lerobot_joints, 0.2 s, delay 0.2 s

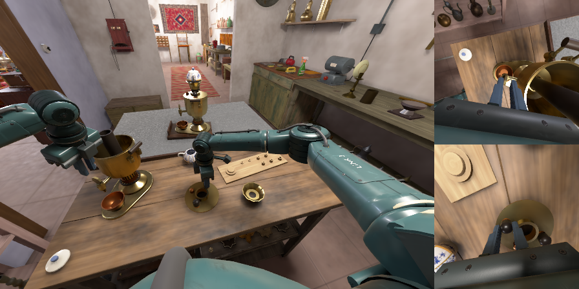R joints 79 20 -97 79 82 -77 -29, 500 -68 45, 0 0 -100, -100 1 0, 25. L joints 90 50 -83 98 77 -102 -70, 501 292 219, 11 22 -97, 90 -43 0, 15. Torso joints 400. Base. Head -14 38. Camera 113 -21 550, 77 -19 -62, -24 -97 0
{"right_j1.pos": 78.7, "right_j2.pos": 19.5, "right_j3.pos": -97.5, "right_j4.pos": 78.9, "right_j5.pos": 81.6, "right_j6.pos": -77.0, "right_j7.pos": -28.6, "right_grip.pos": 23, "left_j1.pos": 89.9, "left_j2.pos": 50.1, "left_j3.pos": -83.4, "left_j4.pos": 98.1, "left_j5.pos": 77.1, "left_j6.pos": -101.5, "left_j7.pos": -69.7, "left_grip.pos": 13, "t1.pos": 399.9, "forward.pos": 0.0, "left.pos": 0.0, "turn_left.pos": 0.0, "pan.pos": -13.8, "tilt.pos": 38.1}

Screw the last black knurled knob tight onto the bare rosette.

{"right_j1.pos": 77.0, "right_j2.pos": 19.4, "right_j3.pos": -95.6, "right_j4.pos": 78.3, "right_j5.pos": 80.0, "right_j6.pos": -78.3, "right_j7.pos": 19.4, "right_grip.pos": 0, "left_j1.pos": 89.8, "left_j2.pos": 50.0, "left_j3.pos": -83.4, "left_j4.pos": 98.0, "left_j5.pos": 77.1, "left_j6.pos": -101.5, "left_j7.pos": -69.8, "left_grip.pos": 13, "t1.pos": 399.9, "forward.pos": -0.2, "left.pos": 0.0, "turn_left.pos": 0.0, "pan.pos": -13.7, "tilt.pos": 38.1}
